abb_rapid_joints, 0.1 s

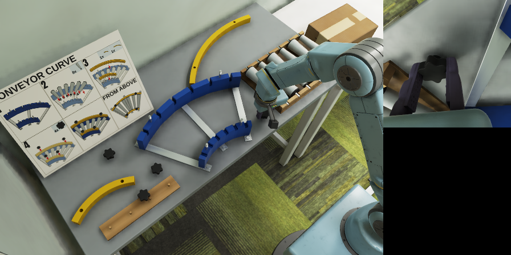R joints 3 37 -1 110 -9 39 2, 545 -28 19, 0 0 -100, 28 96 0, 31. Torso joints 504. Base. Camera 195 553 993, 40 -32 -86, -62 -78 0
MoveAbsJ [2.9,37.1,-0.7,109.5,-9.0,38.6,1.9], vmax, fine, tool0;
g_MoveTo 31.4;
Set_torso [503.9];
Set_base [0.0,0.0,0.0];

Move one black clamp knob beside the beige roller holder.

MoveAbsJ [2.7,37.5,-0.8,109.5,-8.8,38.2,2.1], vmax, fine, tool0;
g_MoveTo 0.3;
Set_base [0.0,-0.2,0.0];
